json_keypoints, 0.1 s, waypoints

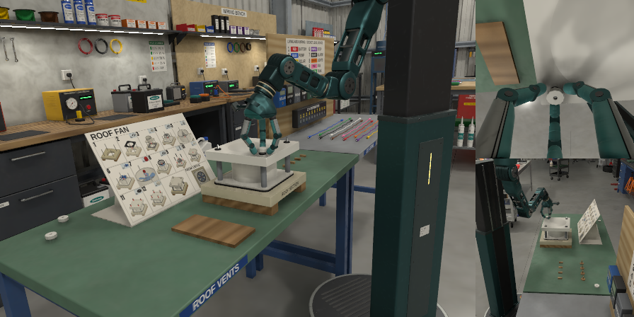R 30 483 990, 1 0 -100, -10 -100 0, 33, tips 0 -25 152, 22 13 152, -21 12 152. Base. Camera -839 1012 1233, 86 -44 -26, -47 -88 -6
{"arm": {"points": [28.8, 483.6, 1110.1, 32.5, 510.0, 990.0, 27.4, 456.8, 990.1], "thumb": [0.0, -24.9, 152.3], "index": [22.0, 12.7, 152.2], "middle": [-21.5, 12.4, 152.3]}, "base": [0.0, 0.0, 0.000]}

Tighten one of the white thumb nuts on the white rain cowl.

{"arm": {"points": [30.3, 483.3, 1109.4, 32.4, 504.9, 989.3, 28.0, 460.9, 989.5], "thumb": [0.0, -21.8, 152.3], "index": [14.7, 8.7, 152.1], "middle": [-19.1, 11.4, 152.3]}, "base": [0.2, 0.0, 0.000]}
